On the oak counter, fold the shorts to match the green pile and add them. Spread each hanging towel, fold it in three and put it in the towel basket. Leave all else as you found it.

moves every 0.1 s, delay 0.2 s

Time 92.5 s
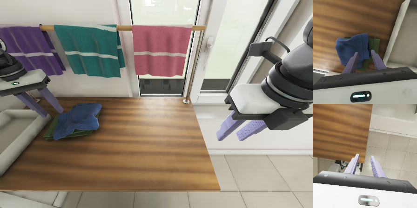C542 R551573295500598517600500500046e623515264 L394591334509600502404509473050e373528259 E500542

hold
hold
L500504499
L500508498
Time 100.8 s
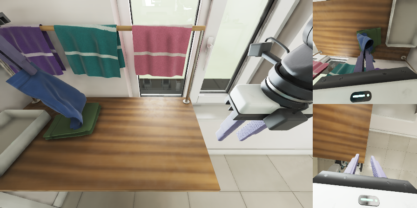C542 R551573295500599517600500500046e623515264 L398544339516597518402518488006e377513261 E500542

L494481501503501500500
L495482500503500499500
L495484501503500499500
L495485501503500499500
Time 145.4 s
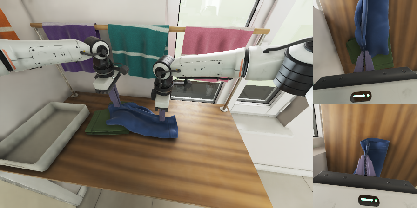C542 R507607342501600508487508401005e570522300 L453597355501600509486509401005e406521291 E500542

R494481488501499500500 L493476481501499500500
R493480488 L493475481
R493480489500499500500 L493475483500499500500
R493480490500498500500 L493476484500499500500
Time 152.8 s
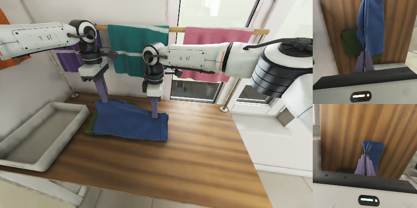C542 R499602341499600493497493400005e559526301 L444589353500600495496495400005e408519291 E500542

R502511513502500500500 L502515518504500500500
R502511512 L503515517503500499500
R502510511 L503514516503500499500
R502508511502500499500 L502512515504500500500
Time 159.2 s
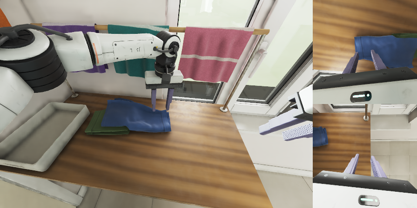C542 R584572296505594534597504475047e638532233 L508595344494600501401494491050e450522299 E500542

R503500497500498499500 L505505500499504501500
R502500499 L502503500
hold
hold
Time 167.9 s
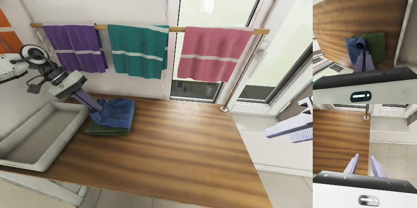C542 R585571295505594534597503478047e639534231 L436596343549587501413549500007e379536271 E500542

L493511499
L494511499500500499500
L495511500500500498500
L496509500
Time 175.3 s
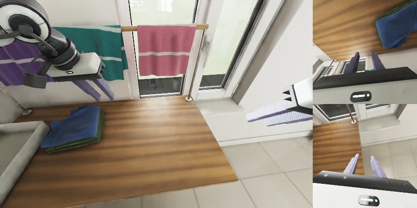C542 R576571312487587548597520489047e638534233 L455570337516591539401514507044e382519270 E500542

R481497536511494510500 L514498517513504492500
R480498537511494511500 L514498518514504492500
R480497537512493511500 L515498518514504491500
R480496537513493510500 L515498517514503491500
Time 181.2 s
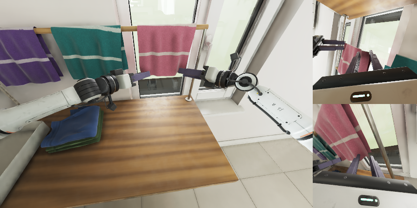C542 R531569384430520569565559548038e612572273 L488568378558521578421537549038e389559278 E500542

R502501501500500500494 L499501501500500500490
R501501501e496506500 L498501501500500500490
R501502501499500500494e495507500 L498501501500500500490
Re499501500 L498501501500500500490
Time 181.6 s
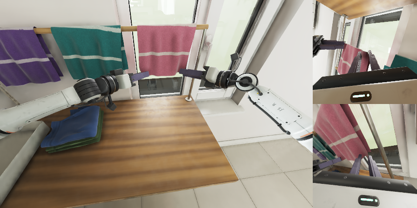C542 R532570385430520569565559548020e611573273 L487569378558521579421536549028e389559278 E500542

R501501501500501499494 L498501501500500500490
R502501501e499503499 L498501501
R502501501500500500486e497506499 L498501502500500500491
R502502501e498505498 L498501502500500500491
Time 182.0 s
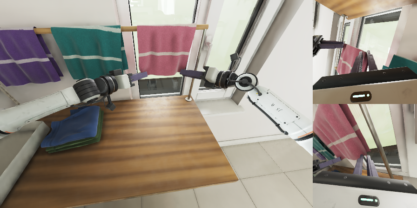C542 R533570385431521569566559547014e611574273 L486569378558521579421537549018e389559278 E500542

R503501501500501500500e499502499 L498501501500500500495
R502502501 L498501501
R502501501 L498501501
hold
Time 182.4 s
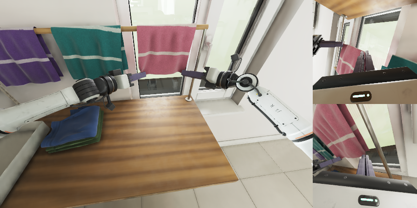C542 R534571385431521570566559547002e610575272 L486569379558521578421537549007e389558278 E500542

hold
hold
hold
hold
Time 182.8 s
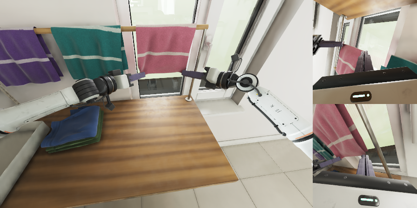C542 R534571386431521570566559547002e610575272 L485570379558521578421537549003e389558278 E500542

hold
hold
hold
hold
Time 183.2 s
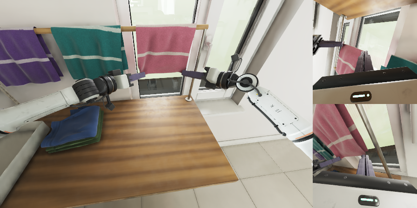C542 R534571386431521570566559547002e610575272 L485569379558521578421537549003e389558278 E500542

hold
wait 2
R500499495498498498500 L500499496497500499500
R501497488497496496500e503498499 L501498490493500499500
R500494481496493494500e504495500 L503496483488499498500
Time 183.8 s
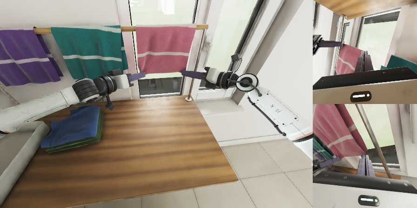C542 R534571385431522569566559547002e611575272 L485570379558521578421537549003e388558278 E500542

R499492476495491492500e508487501 L504495477485499497500
R499489473493491492500e509483502 L504495474484500497500
R499489472491492493500 L504494474484500497500
R500488474491494495500 L504492475485501496500
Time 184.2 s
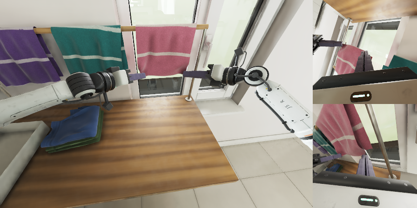C542 R534568376427533560567556550002e614570272 L486567371558533574422549540003e385550277 E500542

R499488475490495498500 L503489475486503496500
R499487475488496500500 L502487475487504496500
R498485474486496502500 L502486474488504495500
R499484474486496503500 L500484474488504494500
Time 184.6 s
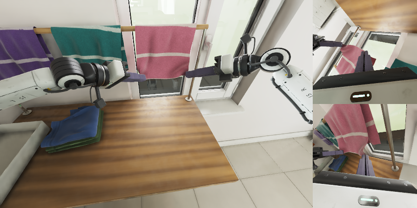C542 R534562365425546547566559547002e617564273 L488563359562545564426561529003e383543275 E500542

R499484475486496504500 L500483474487504494500
R499483475485497504500 L501482475487504494500
R499481475485497504500 L501482476487504494500
R498480475486497504500 L500480476487504494500
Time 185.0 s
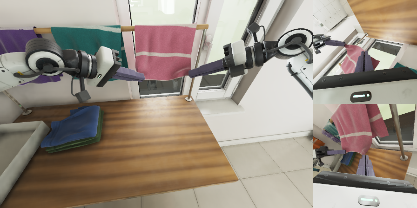C542 R533555353420551533560571536002e618559274 L488556348570550551433572520003e380539272 E500542

R498479477486497504500 L500479476487503494500
R499477477485496504500 L501478476486503493500
R499476477484496504500 L501476477486504492500
R499475477484497504500 L500474478485504492500
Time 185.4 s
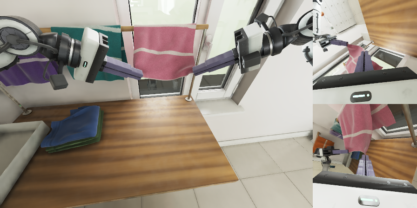C542 R533545341416552516554582519002e617554276 L488546335578552535443582506003e379537270 E500542

R500473477484497504500 L500473477485503493500
R500473478484497504500 L501473477485502493500
R499473478484498504500 L500474478485502493500
R499474478484498504500 L500475479486502493500e498494497
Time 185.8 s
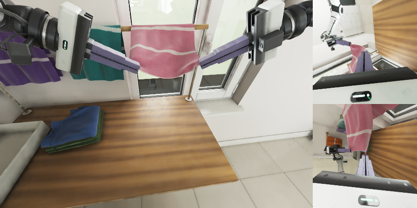C542 R533534332413549501549587503002e616549279 L488535326584550522451587491003e379535270 E500542

R500475479485499503500 L500475478487501493500
R500477479486500502500 L500477479487500494500
R499479479487501501500 L500480479487499496500
R500481480488502500500 L500481480488498497500
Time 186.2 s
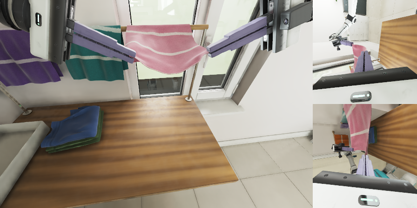C542 R533523322411544489545587482002e615545280 L488524317589544510460588473003e378533268 E500542

R500482480488502499500 L500482479489498498500
R499482480488503498500 L500482480489497499500
R499482480488503498500 L500482481488496499500
R499482480488504497500 L500483480487496500500
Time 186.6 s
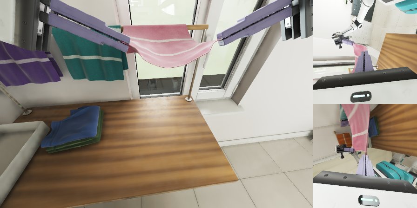C542 R533515313411542484545582464002e617541279 L488516307591542505465583456003e377529267 E500542

R499483480488505496500 L499484480487496501500
R499484480488505495500 L499484480487495502500
R499485481488505495500 L500485480487494502500
R500487481488506495500e505485493 L501487481487494502500e500486494
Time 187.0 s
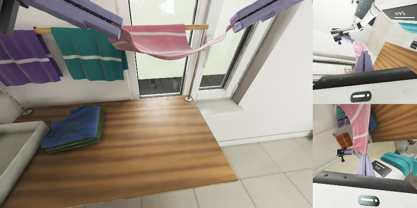C542 R532506303412545482547569445002e618535278 L488507298590544504468570436003e377524265 E500542

R500488481488506495500 L500488481487494502500e501485494
R500489481489506496500 L500489481488494503500e501487495
R500492482490507496500 L500492482488494503500
R501495483490507496500 L501495483489493502500
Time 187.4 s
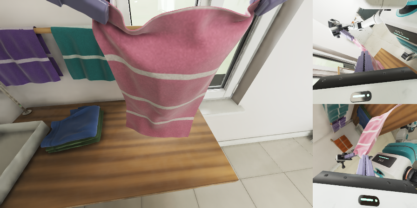C542 R532501295414548481546556431002e620529275 L488502290588547503472557423003e377518262 E500542

R501497483490507496500 L501497482490493501500
R501501482490508496500 L501501482490492501500
R501505481490509497500 L502505482490491501500
R502509480490511497500 L503509481489489501500
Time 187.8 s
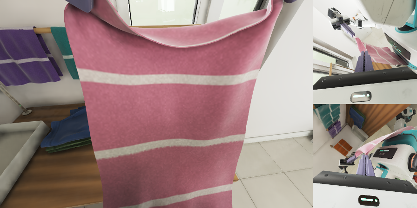C542 R532499288415551484540541418002e623527270 L488500282586551505480542412003e376515259 E500542

R503512481490512497500 L503512480489488500500
R502513482490511498500 L502513481490489500500
R502512484491509498500 L501513485491490500500
R502510489493507498500 L501510489493493500500
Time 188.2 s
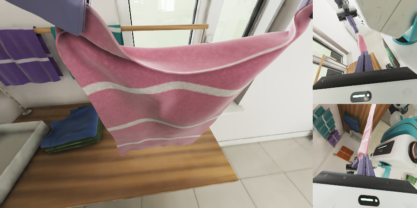C542 R533503279415552491526526407002e630528260 L489504273584552511496527404003e373514253 E500542

R501507492495505499500 L501507492495495500500
hold
hold
hold
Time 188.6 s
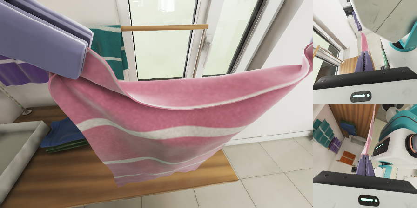C542 R534507274416553494517517403002e632529255 L490508269583554515506518402003e372514250 E500542

L500501500
hold
L500500500
R500500500500501500500
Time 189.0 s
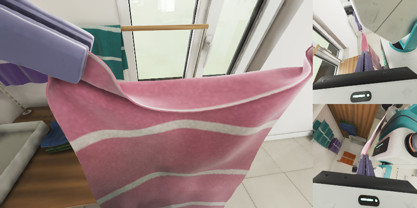C542 R534507274416553494518517403002e632529255 L490509269583554515506518402003e372514250 E500542

hold
hold
hold
hold
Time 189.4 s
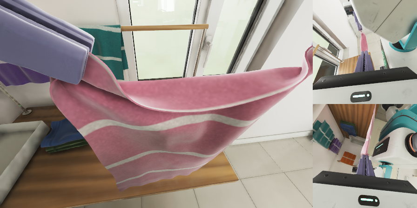C542 R534507274416553495517517403002e632529255 L490509269583554515506518402003e372514250 E500542

hold
hold
hold
hold
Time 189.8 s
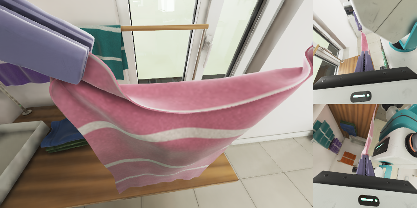C542 R534507274416553495517517403002e632529255 L490509269583554515506518402003e372514250 E500542

hold
hold
hold
hold
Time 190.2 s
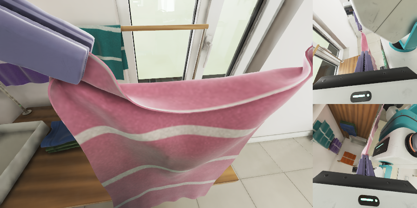C542 R534507274416553495517517403002e632529255 L490509269583554515506518402003e372514250 E500542

hold
hold
hold
hold
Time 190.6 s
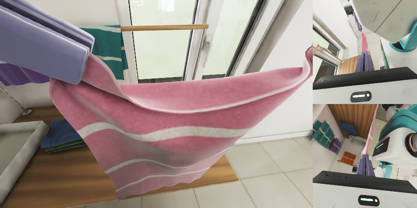C542 R534507274416553495517517403002e632529255 L490509269583554515506518402003e372514250 E500542

hold
hold
hold
hold
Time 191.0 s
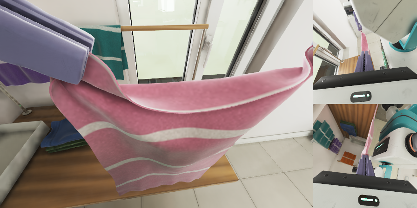C542 R534507274416553495517517403002e632529255 L490509269583554515506518402003e372514250 E500542

hold
hold
hold
hold
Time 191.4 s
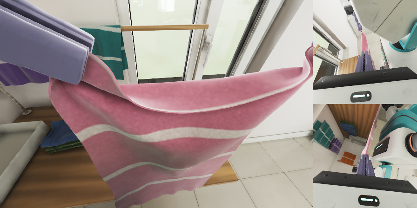C542 R534507274416553495517517403002e632529255 L490509269583554515506518402003e372514250 E500542

hold
hold
hold
hold
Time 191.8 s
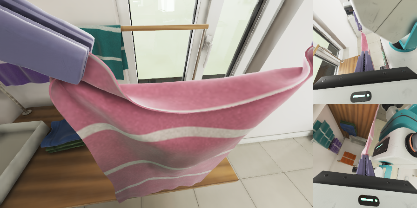C542 R534507274416553495517517403002e632529255 L490509269583554515506518402003e372514250 E500542

hold
hold
hold
hold
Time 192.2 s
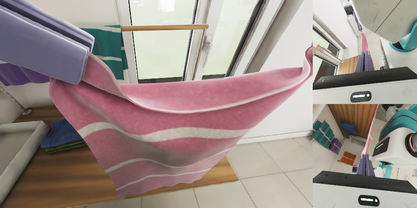C542 R534507274416553495517517403002e632529255 L490509269583554515506518402003e372514250 E500542

hold
hold
hold
hold
